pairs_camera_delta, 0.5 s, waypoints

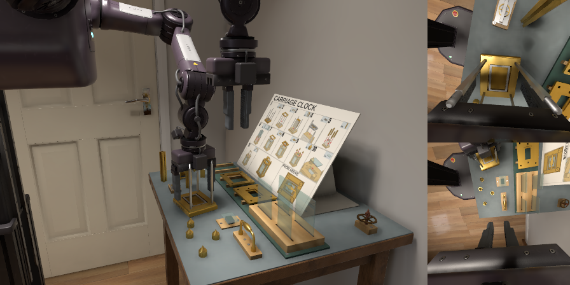R 45 -39 589, 0 96 29, 95 -9 30, 20. L -52 133 834, 0 96 28, 85 -15 50, 92. Base. Camera 411, 0 -96 -28

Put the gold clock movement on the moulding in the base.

R: position x=+0 y=+0 z=+0 | L: position x=-6 y=-122 z=-13 rotation rx=+0.1 ry=+1.3 rz=+0.3 grip=-40 | base forward=+0 left=+0 turn_left=+0.0
